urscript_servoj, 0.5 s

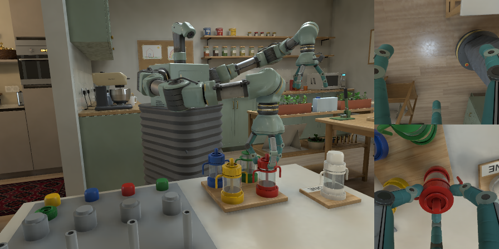R joints 80 23 -72 61 -146 120 158, 631 -194 121, 0 0 -100, 96 28 0, 49, tips 0 -33 146, 27 16 146, -28 16 146. L joints 118 47 -101 81 -119 129 -103, 526 340 336, 0 0 -100, 0 -100 0, 142, tips 0 82 147, 71 -41 147, -71 -41 147. Torso joints 318. Base. Camera 1006 -870 373, -72 67 -17, 68 73 -4
servoj([1.3981, 0.4016, -1.2621, 1.0651, -2.5410, 2.0915, 2.7631]) # right
rq_move(167) # right
set_thumb([0.000, -0.033, 0.146]) # right
set_index([0.027, 0.016, 0.146]) # right
set_middle([-0.028, 0.016, 0.146]) # right
servoj([2.0644, 0.8237, -1.7639, 1.4090, -2.0760, 2.2469, -1.7903]) # left
rq_move(0) # left
set_thumb([0.000, 0.082, 0.147]) # left
set_index([0.071, -0.041, 0.147]) # left
set_middle([-0.071, -0.041, 0.147]) # left
set_torso([0.318])
set_base([0.000, 0.000, 0.0000])

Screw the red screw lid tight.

servoj([1.4015, 0.4014, -1.2639, 1.0637, -2.5413, 2.0946, 2.7669]) # right
rq_move(160) # right
set_thumb([0.000, -0.036, 0.146]) # right
set_index([0.029, 0.018, 0.146]) # right
set_middle([-0.030, 0.017, 0.146]) # right
set_base([0.000, 0.000, 0.0003])
